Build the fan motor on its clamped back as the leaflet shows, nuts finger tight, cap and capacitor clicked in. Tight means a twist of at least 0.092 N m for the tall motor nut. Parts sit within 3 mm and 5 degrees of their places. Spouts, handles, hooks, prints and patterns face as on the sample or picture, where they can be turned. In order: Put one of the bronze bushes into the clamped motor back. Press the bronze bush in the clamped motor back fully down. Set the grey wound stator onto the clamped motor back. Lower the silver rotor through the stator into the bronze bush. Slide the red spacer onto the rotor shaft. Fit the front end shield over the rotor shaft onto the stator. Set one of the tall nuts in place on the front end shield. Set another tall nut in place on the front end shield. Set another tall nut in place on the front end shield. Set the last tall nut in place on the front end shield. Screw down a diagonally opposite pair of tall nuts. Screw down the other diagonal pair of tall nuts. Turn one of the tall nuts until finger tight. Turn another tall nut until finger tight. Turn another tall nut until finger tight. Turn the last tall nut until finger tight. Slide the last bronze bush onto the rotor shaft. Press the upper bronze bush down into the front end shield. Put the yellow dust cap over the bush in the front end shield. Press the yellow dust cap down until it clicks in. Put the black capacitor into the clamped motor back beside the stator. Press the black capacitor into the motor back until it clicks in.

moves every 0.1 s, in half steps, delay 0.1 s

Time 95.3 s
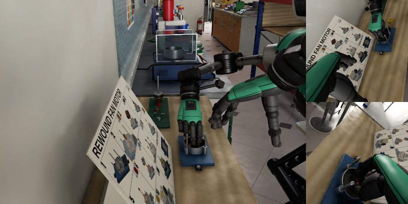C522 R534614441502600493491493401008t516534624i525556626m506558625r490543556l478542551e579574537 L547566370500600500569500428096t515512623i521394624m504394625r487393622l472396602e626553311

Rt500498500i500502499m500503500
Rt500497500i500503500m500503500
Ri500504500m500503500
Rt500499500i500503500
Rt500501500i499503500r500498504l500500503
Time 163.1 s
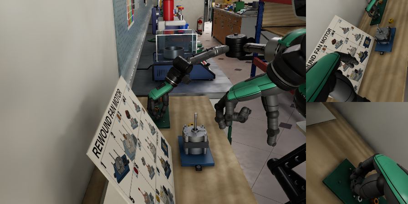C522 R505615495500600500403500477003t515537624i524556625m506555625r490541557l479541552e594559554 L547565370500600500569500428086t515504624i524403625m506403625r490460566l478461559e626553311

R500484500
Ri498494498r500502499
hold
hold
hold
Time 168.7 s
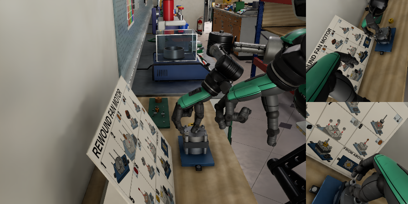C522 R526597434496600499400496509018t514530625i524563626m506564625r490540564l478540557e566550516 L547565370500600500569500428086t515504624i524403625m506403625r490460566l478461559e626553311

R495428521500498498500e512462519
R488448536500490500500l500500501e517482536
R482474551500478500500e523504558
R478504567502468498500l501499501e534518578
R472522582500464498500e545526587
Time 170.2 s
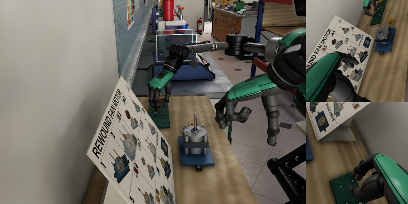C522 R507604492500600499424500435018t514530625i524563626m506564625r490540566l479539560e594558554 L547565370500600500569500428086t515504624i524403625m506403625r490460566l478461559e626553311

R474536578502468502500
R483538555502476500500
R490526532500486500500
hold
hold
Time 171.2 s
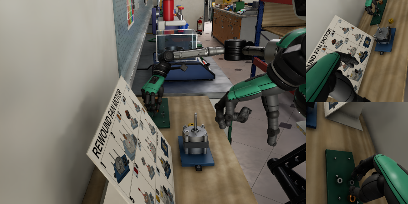C522 R501614507500600500440500420018t514530625i524563626m506564625r490540566l479539560e593563553 L547565370500600500569500428086t515504624i524403625m506403625r490460566l478461559e626553311

R500520500
hold
hold
R500500498
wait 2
Rt501500500
hold
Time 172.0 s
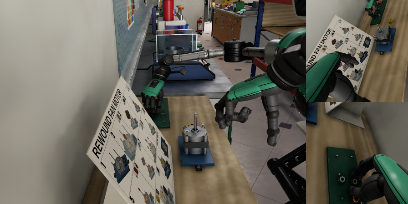C522 R501617507500600500440500420018t515530625i524563626m506563625r490540566l479539560e592565553 L547565370500600500569500428086t515504624i524403625m506403625r490460566l478461559e626553311

R500502500
hold
Rt501501499
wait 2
R502500500t500504500i500494500m500495500
Rt499503501
Ri500494500
Rt499504500i500493499m500495500
Rt500505500i500494500m500495500
Rt500506500i500494500m500495500
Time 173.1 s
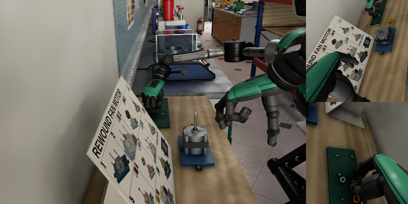C522 R501617507500600500440500420008t515534625i524556626m506558625r490540566l479539560e593565553 L547565370500600500569500428086t515504624i524403625m506403625r490460566l478461559e626553311

Rt500504499i499499499m500500499
R500502500t501508497i498498498m500498498r500500498l500500498
Rt501509496r500500497
Rt501510497i499495498m500495498l501500497
Rr500500497
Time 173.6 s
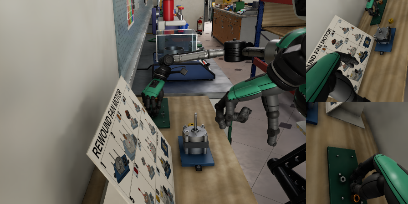C522 R501617507500600500440500420004t515536625i524555625m506557625r490540565l479539559e593565553 L547565370500600500569500428086t515504624i524403625m506403625r490460566l478461559e626553311

Rr500500497l501501497
hold
R500500500t501509497r500500497l500500498
Rr500500497l500500498
hold
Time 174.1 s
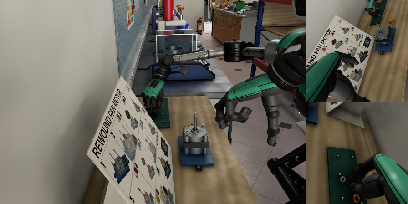C522 R501617507500600500440500420003t515537624i524554625m506556625r490540560l479540554e593565553 L547565370500600500569500428086t515504624i524403625m506403625r490460566l478461559e626553311

R500494500
R500484500r500501498l500501498
R500474500
R500474500
R502480500
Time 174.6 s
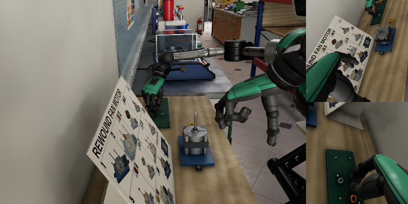C522 R501614507500600500440500420003t515537624i524554625m506556625r490541557l479541552e593564553 L547565370500600500569500428086t515504624i524403625m506403625r490460566l478461559e626553311

Rr499501499l500501499
hold
hold
R515482472500490500500i498494498r500502499e498488500
R531464444500480502500
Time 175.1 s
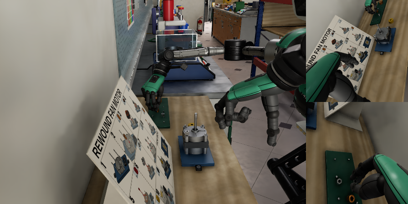C522 R502612507500600500440500420003t515537624i524554625m506556625r490541556l478542551e593563553 L547565370500600500569500428086t515504624i524403625m506403625r490460566l478461559e626553311

R539454426500476502500
R542454420500476500500
R544452416498474500500
R544450418498474500500
R544450418498474500500e480482484
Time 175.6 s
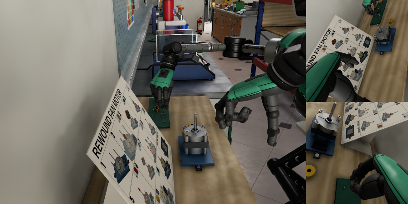C522 R511601488499600499458499409003t515537624i524554625m506556625r490543556l478542551e591560552 L547565370500600500569500428086t515504624i524403625m506403625r490460566l478461559e626553311

R544450418498474500500
R544452418500474500500
R544452418500474498500
R544452418498474498500
R544452418498474500500e467480464
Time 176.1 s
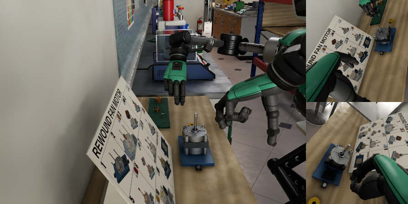C522 R524586464499600499484498401003t515537624i524554625m506556625r490543556l478542551e584556546 L547565370500600500569500428086t515504624i524403625m506403625r490460566l478461559e626553311

R544450418498474500500e467476460
R544452418498474500500e466480456
R542462420498472500500e466486452
R539476426498472500500e470488453
R529500446498480500500
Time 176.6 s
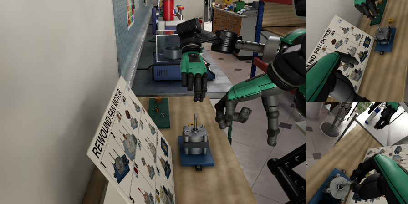C522 R536575442499600497509497400003t515537624i524554625m506556625r490543556l478542551e575551535 L547565370500600500569500428086t515504624i524403625m506403625r490460566l478461559e626553311

R520520465498490500500
R512536480500496498500
R507542489t502509497
R501546494
R500546498
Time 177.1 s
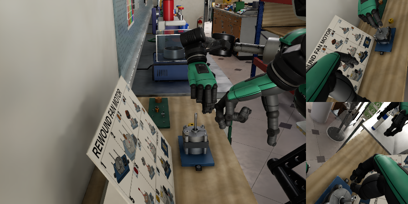C522 R540582434500600497516497401003t515537624i524554625m506556625r490543556l478542551e572553530 L547565370500600500569500428086t515504624i524403625m506403625r490460566l478461559e626553311

R500546500
R502546502
R500548502e505514507
R500544500
R500526500
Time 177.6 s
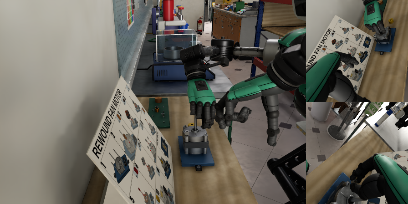C522 R540595434500600496516497401003t516537624i524554625m506556625r490543556l478542551e572559531 L547565370500600500569500428086t515504624i524403625m506403625r490460566l478461559e626553311

hold
hold
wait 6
R502504500
R504506499500500498500
R504506499
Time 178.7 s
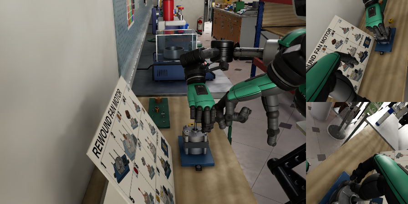C522 R540598434500600496516496401003t516537624i524554625m506556625r490543556l478542551e573560531 L547565370500600500569500428086t515504624i524403625m506403625r490460566l478461559e626553311

R500506500
R500508500500504500500
R500506500498530500500t500509497i499495498
R500502502498554500500
R500500502500542500500
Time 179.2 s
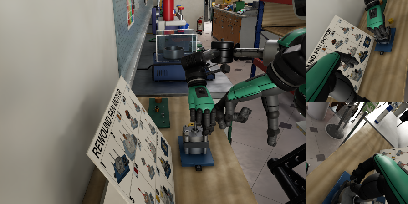C522 R540599434500600496507496400003t516537624i524554625m506556625r490543556l478542551e574560533 L547565370500600500569500428086t515504624i524403625m506403625r490460566l478461559e626553311

R500500500500516500500
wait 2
Rt501506499i499496499m500496499
Rt500502500i499499500m500499500
Rt500499500i500501500m500501500
Ri500501500
Rt500498499i500502499m500502499
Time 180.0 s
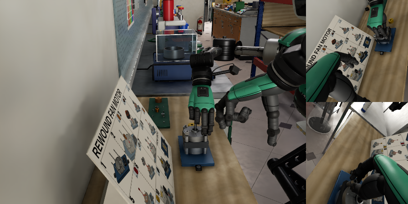C522 R541599434500600496489496401005t515536624i525555626m506557626r490543556l478542551e575559536 L547565370500600500569500428086t515504624i524403625m506403625r490460566l478461559e626553311

Rt500498500i500503500m500503500
Rt500494500i500507500m500506500r500499501l500499501
Rt500496500i500508500m500506500r500499502l501497503
Ri499507500m500503500r500499505l500499504
Ri499502500r500499504l500499503
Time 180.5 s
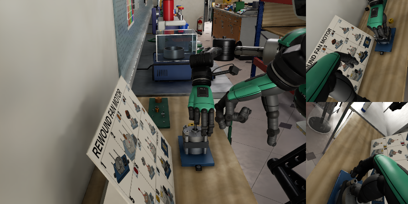C522 R540600434500600496489496401016t514532624i525561625m506563625r490542557l478540552e575559536 L547565370500600500569500428086t515504624i524403625m506403625r490460566l478461559e626553311

Rr500499506l500500506
Rr500499505
R500492500r500499505
R500460500t500499501r500500502e498476498
R500424500r500500502l501500501
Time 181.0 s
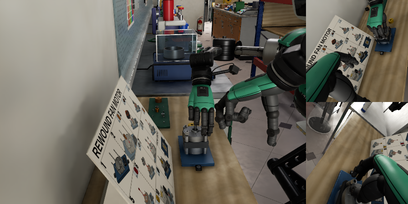C522 R540598434500600496489496401018t515531624i524564625m506563625r490540565l478539559e575559536 L547565370500600500569500428086t515504624i524403625m506403625r490460566l478461559e626553311

R501400504r500500501
R497398510500502500500
R492424519500508500500
R487458528502514500500
R484486536502524500500e522486527
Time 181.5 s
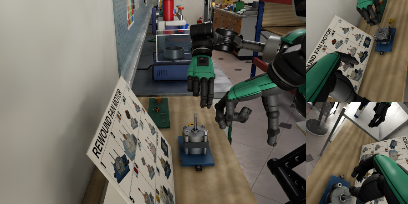C522 R539576437499600496485496401018t514530625i524564625m506563625r490540566l479539560e575550535 L547565370500600500569500428086t515504624i524403625m506403625r490460566l478461559e626553311

R481500543500534500500e529488535
R478514551500538500500e533496540
R477526555502538500500
R475534560502538500500
R473532560500540500500
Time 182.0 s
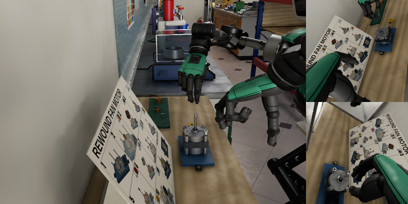C522 R534579450499600497455497411018t514530625i524564625m506563625r490540566l479539560e583548544 L547565370500600500569500428086t515504624i524403625m506403625r490460566l478461559e626553311

R473534560500540500500
R473534560502538500500
R475534560502538500500
R475532560502538500500
R473534560502538500500
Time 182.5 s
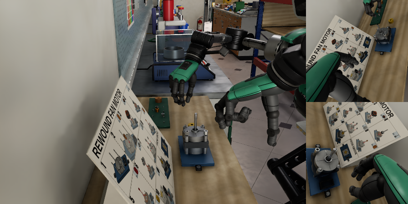C522 R527587464498600498428497430018t514530625i524564625m506563625r490540566l479539560e591551552 L547565370500600500569500428086t515504624i524403625m506403625r490460566l478461559e626553311

R473534560502538500500e520502514
R473534560500540500500
R473532560500540500500
R475532560502538500500
R475532560502538500500
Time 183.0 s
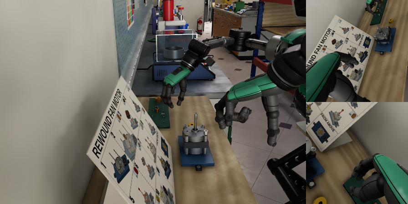C522 R519597482499600499407499464018t514530625i524564625m506563625r490540566l479539560e597553556 L547565370500600500569500428086t515504624i524403625m506403625r490460566l478461559e626553311

R475534558502538500500
R473534560500538500500
R473534560500538500500
R475534558502538500500
R480534547502532500500e496502497
